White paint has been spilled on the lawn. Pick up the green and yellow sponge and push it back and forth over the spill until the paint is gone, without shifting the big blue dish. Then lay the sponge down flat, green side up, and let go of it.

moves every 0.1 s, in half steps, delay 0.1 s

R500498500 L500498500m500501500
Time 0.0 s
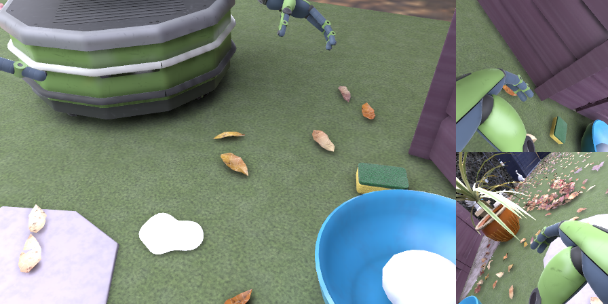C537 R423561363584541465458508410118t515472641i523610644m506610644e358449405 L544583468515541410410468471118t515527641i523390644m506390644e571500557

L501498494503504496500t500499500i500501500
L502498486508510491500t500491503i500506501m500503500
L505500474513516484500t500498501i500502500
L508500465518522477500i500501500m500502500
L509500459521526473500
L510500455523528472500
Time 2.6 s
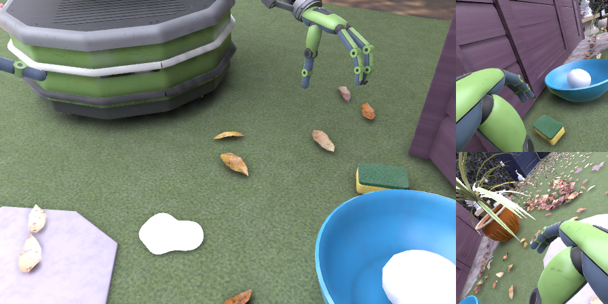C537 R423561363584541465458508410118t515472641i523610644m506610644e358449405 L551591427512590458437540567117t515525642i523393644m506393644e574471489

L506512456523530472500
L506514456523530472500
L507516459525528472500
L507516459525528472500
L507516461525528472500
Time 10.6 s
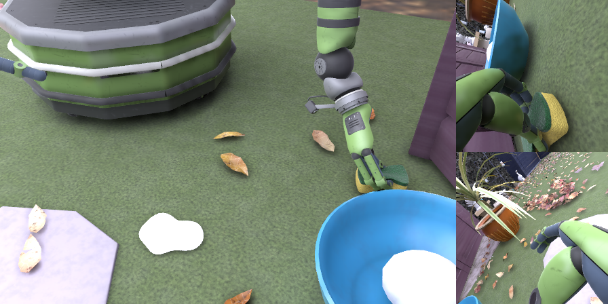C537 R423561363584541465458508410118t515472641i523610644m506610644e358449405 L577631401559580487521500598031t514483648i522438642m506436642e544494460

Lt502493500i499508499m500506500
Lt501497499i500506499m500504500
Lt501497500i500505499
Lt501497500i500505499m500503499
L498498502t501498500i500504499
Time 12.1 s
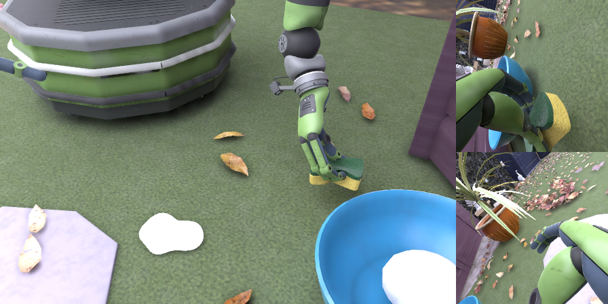C537 R423561363584541465458508410118t515472641i523610644m506610644e358449405 L545618392555580474543500590041t515492646i524435645m506437645e535478447

L370492466500524500500
L370494466500524500500
L372496467500524500500e442504473
L372498467500526500500
L372502467500526500500
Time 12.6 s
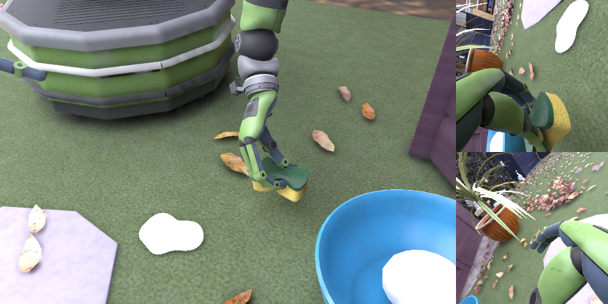C537 R423561363584541465458508410118t515472641i523610644m506610644e358449405 L517616385549580465559500581041t515492646i524435645m506437645e522478441

L370504464500526502500
L372512467500524502500
L378516468500524500500
L393524473500522500500
L416528479500518500500
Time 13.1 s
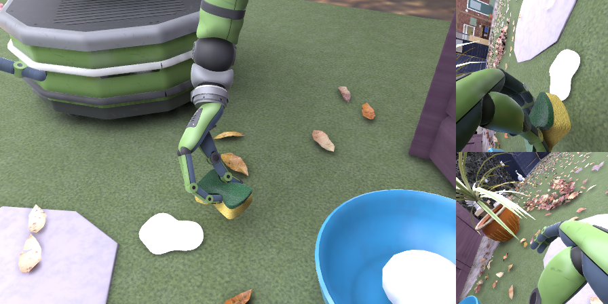C537 R423561363584541465458508410118t515472641i523610644m506610644e358449405 L490619377542580456572500569041t515492646i524435645m506437645e507483437

L451522487
hold
L494502499
hold
hold
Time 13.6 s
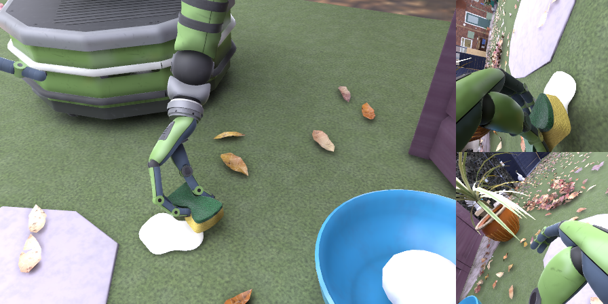C537 R423561363584541465458508410118t515472641i523610644m506610644e358449405 L482622375539580454576500564041t515492646i524435645m506437645e503486437

L497512504
L495524507
L494536509
L497534506
L500528502
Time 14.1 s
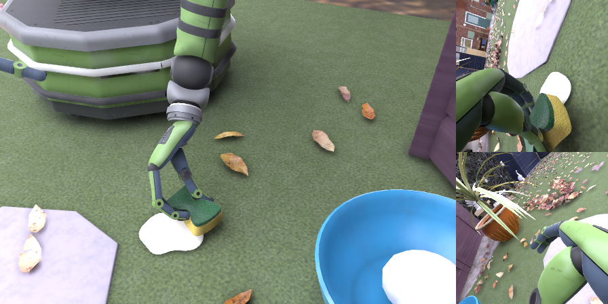C537 R423561363584541465458508410118t515472641i523610644m506610644e358449405 L481627376539580454576500564041t515492646i524435645m506437645e502491438

L498520500
L489512492495502507500e512530514
L477504484490502512500
L455496466490500512500
L436490448
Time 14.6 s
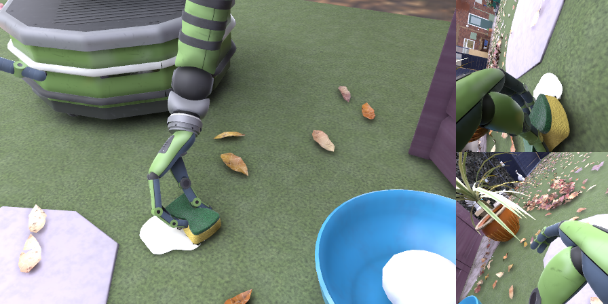C537 R423561363584541465458508410118t515472641i523610644m506610644e358449405 L479630374536580451577505564042t514493646i524436645m506437645e502497441

L423486433498500502500
L421488433503500496500
L433498443505500493500
L450510461508500491500
L479510490508500491500
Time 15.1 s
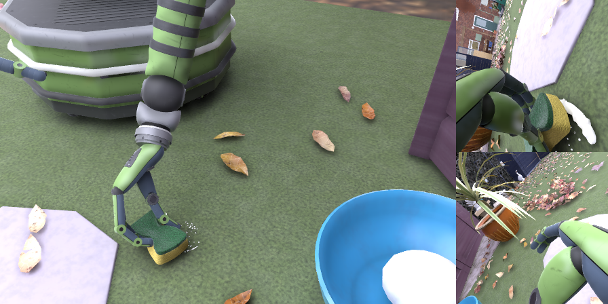C537 R423561363584541465458508410118t515472641i523610644m506610644e358449405 L464629362536580452576504564042t515493646i524435645m506437645e487500440

L507504516505500493500
L534494549
L554492571
L568488587500500502500e577460489
L570488588497500504500e584472497
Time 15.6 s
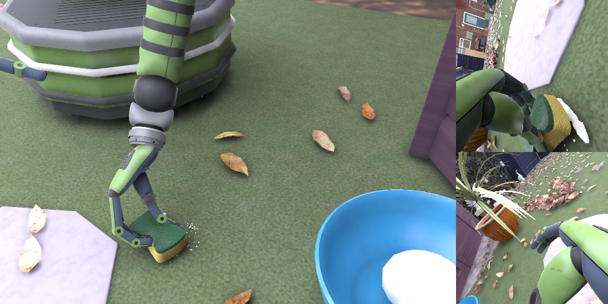C537 R423561363584541465458508410118t515472641i523610644m506610644e358449405 L468630369539580454577499564042t515493646i524435645m506437645e492495438

L560498574495500507500
L541508554492500509500
L512512524492500509500
L482506499493500507500
L446498474495500505500
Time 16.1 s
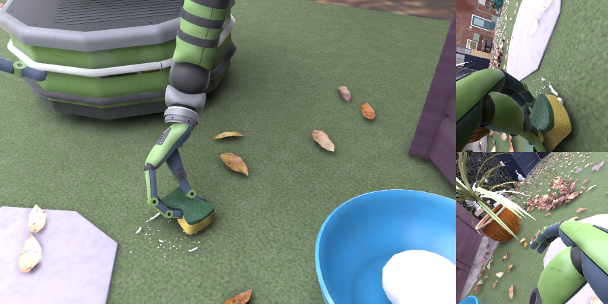C537 R423561363584541465458508410118t515472641i523610644m506610644e358449405 L477630380535580451577506564042t515493646i524435645m506437645e503496440

L420490459
L403486450500500500500
L402488448503500496500
L416498457505500493500
L439510469508500491500
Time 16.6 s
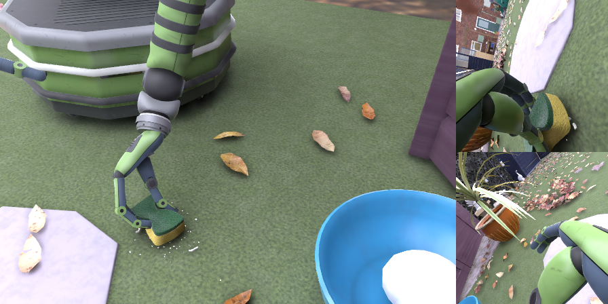C537 R423561363584541465458508410118t515472641i523610644m506610644e358449405 L460629372535580450577506564042t515493646i524435645m506437645e488497439

L475510491508500491500
L508506512508500491500
L542496536
L567490557e559472490
L583488570498500502500e582472494
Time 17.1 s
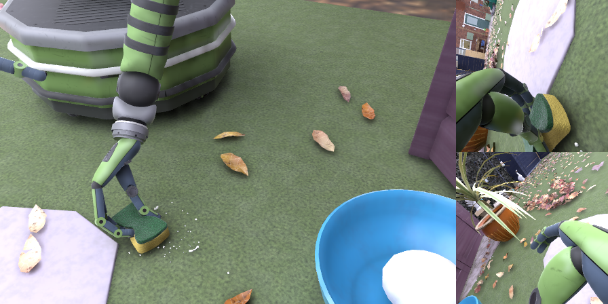C537 R423561363584541465458508410118t515472641i523610644m506610644e358449405 L459630373539580454577499564042t515493646i524435645m506437645e487495438

L585488570495500505500e589480500
L571500559495500507500e574498507
L551510544492500509500e556516514
L519514520492500509500e533526518
L489512502492500509500e508528514
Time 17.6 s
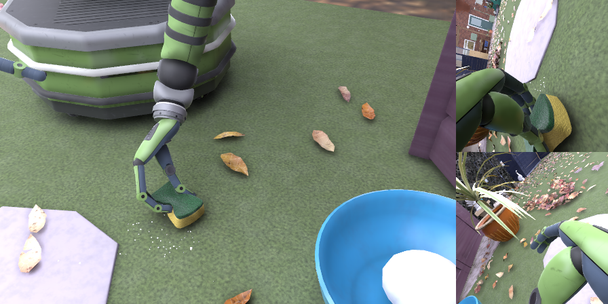C537 R423561363584541465458508410118t515472641i523610644m506610644e358449405 L473630385536580451577504564042t515493646i524435645m506437645e501495439

L458500484e479518504
L434492472e456506496
L417486465502500498500e441498491
L415488462503500496500
L429498467505500493500
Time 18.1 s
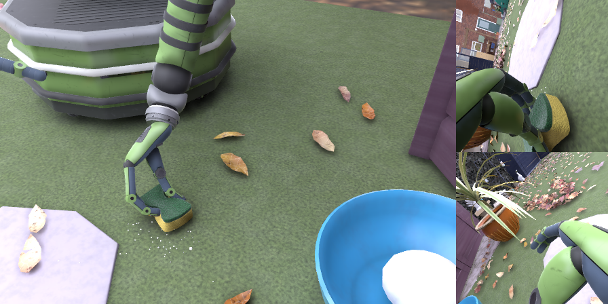C537 R423561363584541465458508410118t515472641i523610644m506610644e358449405 L463630381534580450577507564042t515493646i524435645m506437645e494496439

L447510476506500491500
L468514486
hold
L494502499502500500500
L498500502
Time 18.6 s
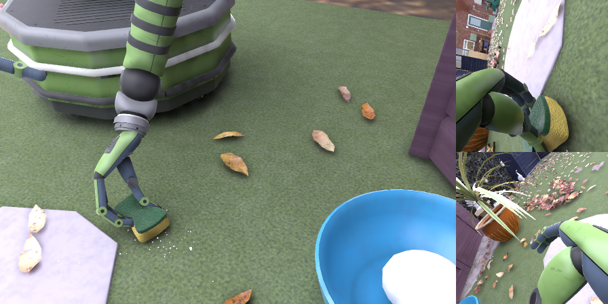C537 R423561363584541465458508410118t515472641i523610644m506610644e358449405 L455631377538579453577502564042t513493646i524436645m506437645e485498439

hold
hold
hold
hold
hold
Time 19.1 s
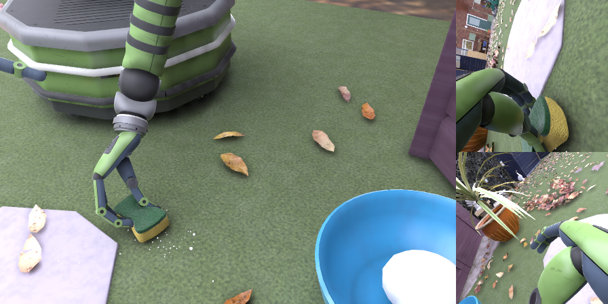C537 R423561363584541465458508410118t515472641i523610644m506610644e358449405 L454631377538580453577501564042t514493646i524436645m506437645e485498439

hold
L505500505500500498500
L512500512503500496500
L522494522
L533488530
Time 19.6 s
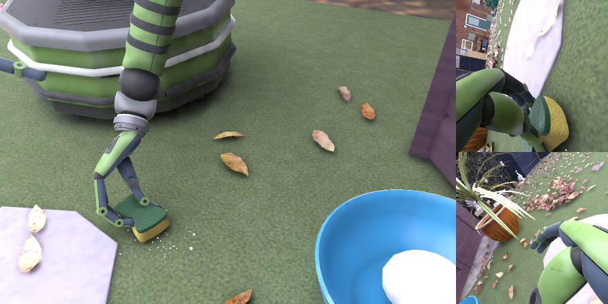C537 R423561363584541465458508410118t515472641i523610644m506610644e358449405 L456631378539580454577500564042t514493646i524436645m506437645e486497439

L542486536
L546486537497500504500
L539500531495500507500
L529512521492500509500
L515516505492500509500
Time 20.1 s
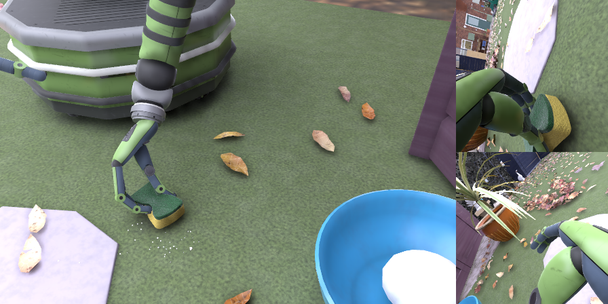C537 R423561363584541465458508410118t515472641i523610644m506610644e358449405 L464629384537580453577502564042t515493646i524435645m506437645e494495439

L505508485493500507500
L497496461495500505500
L492488442
L491484427500500500500
L489486427503500496500
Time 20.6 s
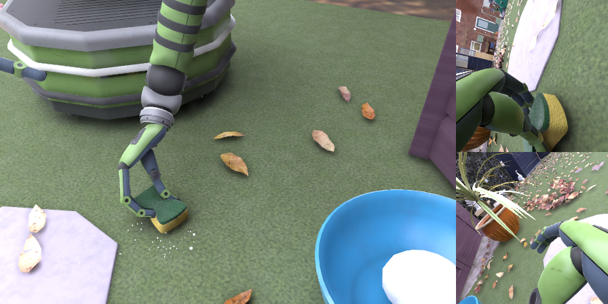C537 R423561363584541465458508410118t515472641i523610644m506610644e358449405 L464630379534580450576508564042t515493646i524435645m506437645e494497439

L489498439505500493500
L492510456506500491500
L500514480508500491500
L512506500505500493500
L525496517505500495500e517488495
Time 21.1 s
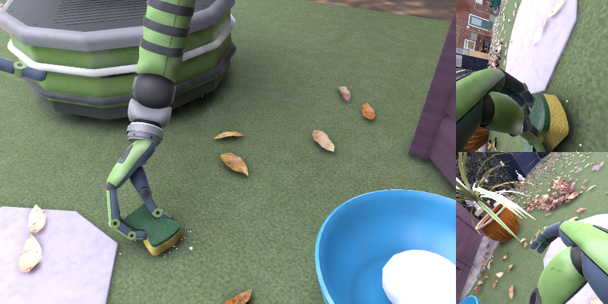C537 R423561363584541465458508410118t515472641i523610644m506610644e358449405 L462631369538580453577501564042t515493646i524435645m506437645e488498439

L539490529
L548486537500500500500
L547488541495500505500
L541498534493500507500
L530512526492500509500
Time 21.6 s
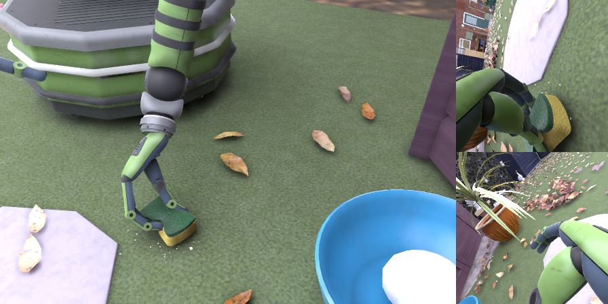C537 R423561363584541465458508410118t515472641i523610644m506610644e358449405 L470629375538580453577501564042t515493646i524435645m506436645e497494439

L515514505492500509500
L505508485494500509500
L495498460495500505500
L491490439
L485484424500500498500
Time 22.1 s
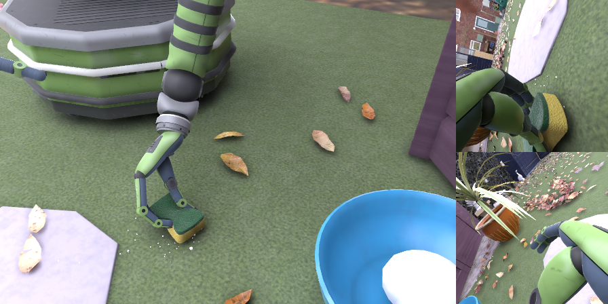C537 R423561363584541465458508410118t515472641i523610644m506610644e358449405 L473631374534580450577508564042t515493646i524435645m506437645e499498441

L484486420503500496500
L483498436505500493500
L488512453508500491500
L500512480508500491500
L510506500505500493500
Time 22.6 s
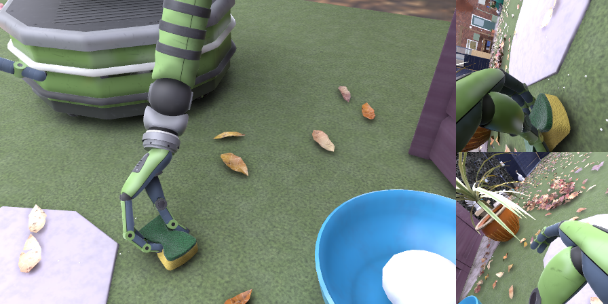C537 R423561363584541465458508410118t515472641i523610644m506610644e358449405 L470631360537580453577502564042t515493646i524435645m506437645e490501441

L525494517503500494500
L539490529
L548486537498500502500
L547488541497500506500e563480499
L541498534495500507500e559500509
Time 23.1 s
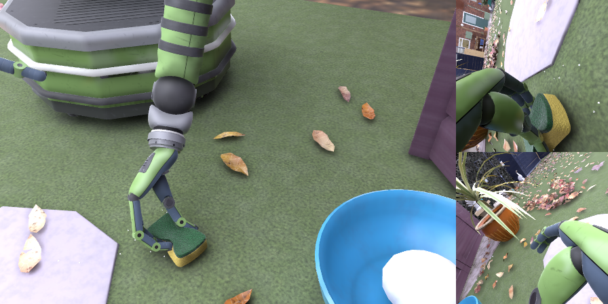C537 R423561363584541465458508410118t515472641i523610644m506610644e358449405 L476629365539580454577499564042t515493646i524435645m506436645e497496439

L530510526492500509500
L518516515
hold
hold
hold
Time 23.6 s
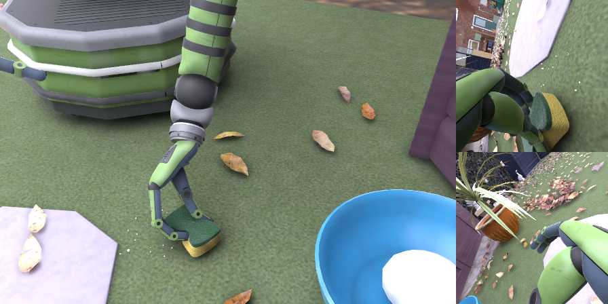C537 R423561363584541465458508410118t515472641i523610644m506610644e358449405 L481631368535579451577506564042t515493646i524435645m506436645e503499442

hold
hold
hold
hold
L505482505
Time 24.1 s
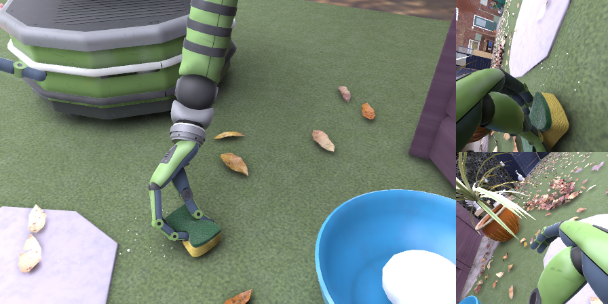C537 R423561363584541465458508410118t515472641i523610644m506610644e358449405 L481631368535579451577506564042t515493646i524435645m506436645e503499442

L515462509502500498500
L538442517
L561436523503500496500
L585444534503500496500
L596458540503500496500
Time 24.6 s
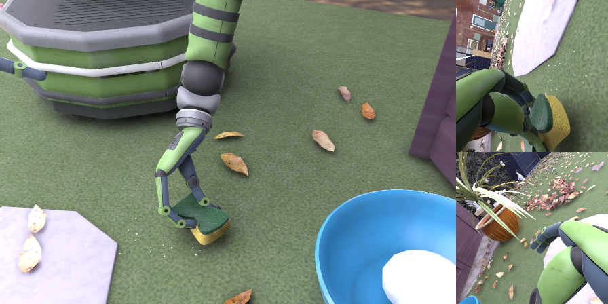C537 R423561363584541465458508410118t515472641i523610644m506610644e358449405 L488622371536580452577504564042t515493646i524435645m506436645e511486439

L604476545503500496500
L604490545503500496500
L591506539503500496500e562498525
L570516529e548512525
L541516520502500498500e526518515
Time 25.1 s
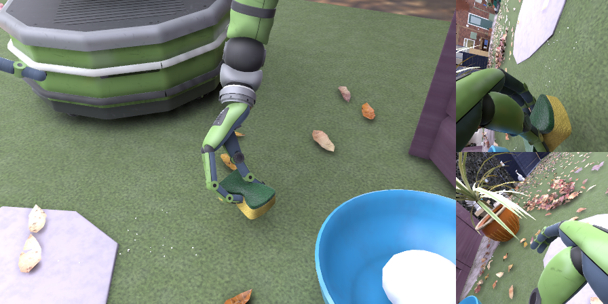C537 R423561363584541465458508410118t515472641i523610644m506610644e358449405 L508619380538580453577501564042t515493646i524435645m506436645e525482443

hold
L506502503
hold
hold
L478498496
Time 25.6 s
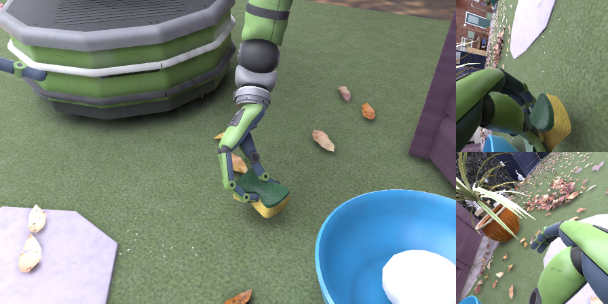C537 R423561363584541465458508410118t515472641i523610644m506610644e358449405 L512621382539580454577500564042t515493646i524435645m506436645e526483443

L455498490
L420500484
L396502479
L378502476
L375504473
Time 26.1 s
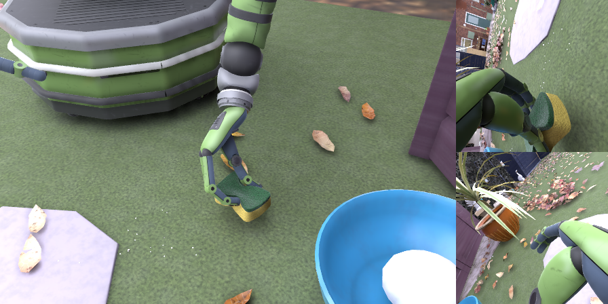C537 R423561363584541465458508410118t515472641i523610644m506610644e358449405 L499621379539580454577500564042t515493646i524435645m506436645e515484439

L372506475
L374508475e409524486
L374510475e410528492
L374514475e409534498
L374520475e406540505
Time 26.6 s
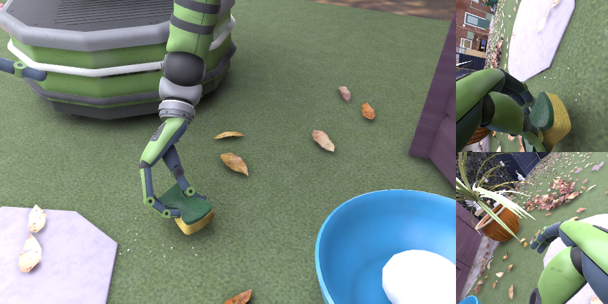C537 R423561363584541465458508410118t515472641i523610644m506610644e358449405 L472623374539580454577500564042t515493646i524435645m506436645e495489436

L382526477
L406528481
L433526488
L463522493
L480518496
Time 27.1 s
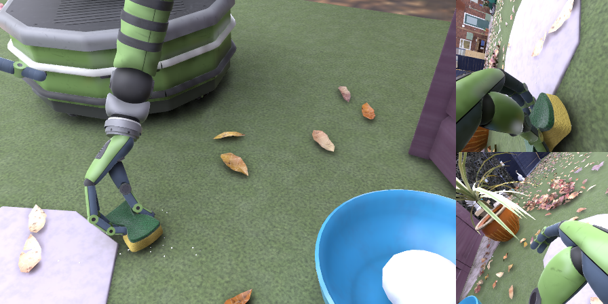C537 R423561363584541465458508410118t515472641i523610644m506610644e358449405 L452629370539580454577499564042t515493646i524435645m506436645e480498439

L494512499500500500500
L499506504
L508498510502500498500
L517492517
L525490521500500502500
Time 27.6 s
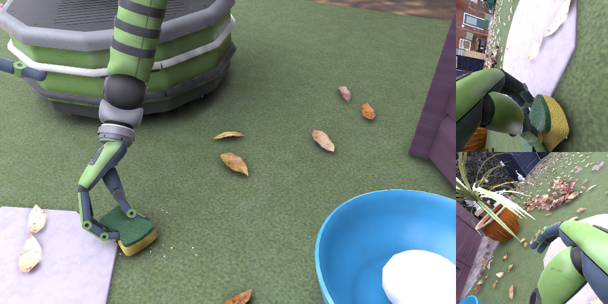C537 R423561363584541465458508410118t515472641i523610644m506610644e358449405 L451631370539580454577499564042t514493646i524435645m506436645e479498439

L528492525495500503500
L527498519493500507500
L520506516492500509500
L507510505492500509500
L496506497492500509500
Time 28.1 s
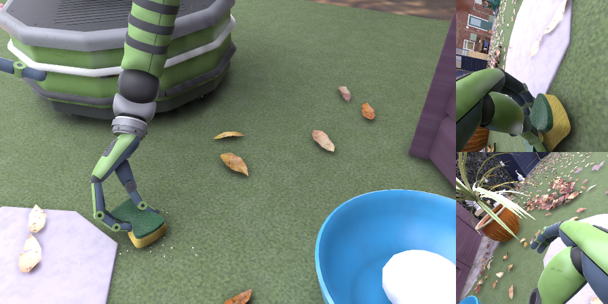C537 R423561363584541465458508410118t515472641i523610644m506610644e358449405 L455630374536580452577504564042t515493646i524435645m506436645e486498439

L484498487
L475490479
L466484472500500500500
L465486471503500496500
L470498474505500493500
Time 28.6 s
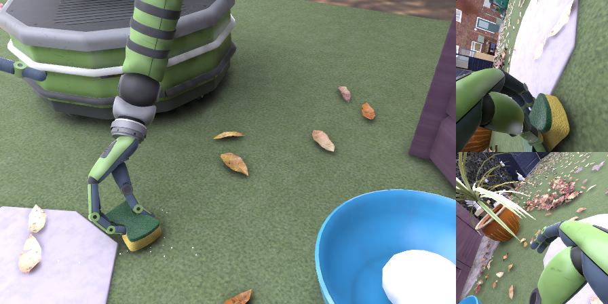C537 R423561363584541465458508410118t515472641i523610644m506610644e358449405 L451630370534579450576507564042t515493646i524435645m506437645e483499440

L477512484508500491500
L491514492508500491500
L502506502507500493500
L514498513505500495500
L523494520
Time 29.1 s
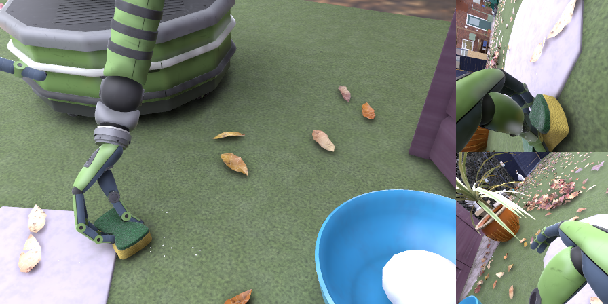C537 R423561363584541465458508410118t515472641i523610644m506610644e358449405 L448631368539580454577500564042t514493646i524435645m506436645e477499440

L530492526500500500500e536490490
L532494526497500504500e546492494
L526500523495500507500e544506502
L520506516492500509500e533514508
hold
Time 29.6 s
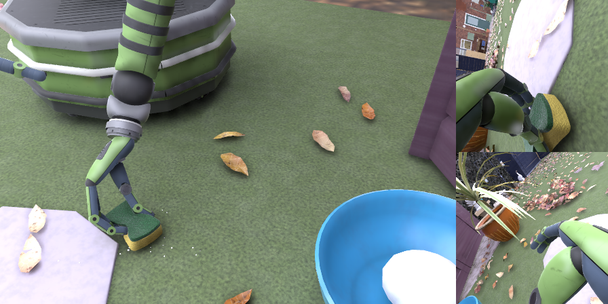C537 R423561363584541465458508410118t515472641i523610644m506610644e358449405 L454630372538580453577502564042t515493646i524435645m506436645e485498439

L505506505495500503500
hold
hold
hold
hold
